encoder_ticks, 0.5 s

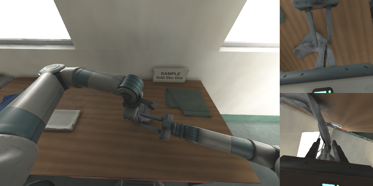R joints 31 51 -74 127 -163 0 -165, 432 6 919, 30 95 -7, -94 28 -18, 46. L joints 81 22 -86 133 -104 98 5, 425 33 948, 13 -3 -99, -96 26 -13, 6. Torso joints 719. Base. Head 2 46. Camera 135 2 1445, 69 3 -72, 4 -100 0
2401,2625,1207,3494,195,2050,173,46,2966,2293,1074,3560,870,3159,2102,6,719,0,0,2048,2071,2571

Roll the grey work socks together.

2477,2578,1137,3461,192,2052,169,46,2966,2293,1074,3561,870,3159,2103,7,719,0,0,2048,2073,2572
